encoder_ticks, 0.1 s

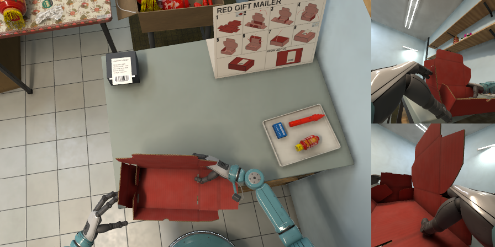R joints 15 14 -21 80 97 -43 -45, 465 -25 822, -1 81 -59, 81 36 47, 49, tips 20 19 119, 21 83 126, 4 83 125. L joints -11 27 7 86 139 -62 -71, 375 245 871, 25 -92 -31, -75 2 -66, 96, tips 15 12 123, 21 -108 123, 4 -106 125. Torso joints 325. Base. Camera 302 35 1952, 30 -6 -95, -18 -98 0
2221,2205,1807,2959,3147,1559,1531,49,20,19,119,21,83,126,4,83,125,1920,2350,2133,3031,3626,1340,1241,96,15,12,123,21,-108,123,4,-106,125,325,0,0,2048

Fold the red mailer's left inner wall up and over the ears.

2216,2187,1817,2919,3165,1550,1459,61,-9,5,116,22,80,126,4,83,125,1914,2336,2106,3106,3593,1427,1284,96,15,13,123,22,-110,122,4,-106,125,323,0,0,2048
